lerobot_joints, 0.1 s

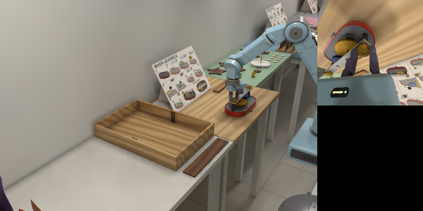R joints -30 28 -15 107 -4 54 22, 515 152 953, 0 0 -100, 46 89 0, 29. Torso joints 488. Base. Camera -121 1568 1702, 56 -70 -46, -79 -61 -4
{"j1.pos": -29.9, "j2.pos": 28.0, "j3.pos": -15.3, "j4.pos": 106.7, "j5.pos": -4.4, "j6.pos": 54.3, "j7.pos": 22.5, "grip.pos": 40, "t1.pos": 488.3, "forward.pos": 0.0, "left.pos": 0.0, "turn_left.pos": 0.0}

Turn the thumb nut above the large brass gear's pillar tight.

{"j1.pos": -35.0, "j2.pos": 29.5, "j3.pos": -23.2, "j4.pos": 105.9, "j5.pos": -0.1, "j6.pos": 55.7, "j7.pos": 44.3, "grip.pos": 27, "t1.pos": 488.9, "forward.pos": 0.0, "left.pos": 0.2, "turn_left.pos": 0.0}
